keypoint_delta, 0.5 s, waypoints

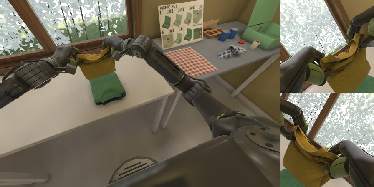R -164 327 501, -51 82 28, -60 -57 57, 6, tips 16 41 122, 21 62 125, 4 62 125, -12 58 122, -27 60 109. L -279 325 446, 14 79 59, 4 59 -80, 6, tips 16 -41 122, 21 -63 125, 4 -60 125, -12 -57 122, -28 -59 109. Base. Head -20 52. Camera 545, 0 79 61, 100 0 0

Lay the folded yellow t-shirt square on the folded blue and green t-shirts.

R478525555497496505504503498t500510496i499492498m500496498r500499499l500499500 L476524553500496507500502497t500491496i500508497m500503499r500500500l500500500 B500500500
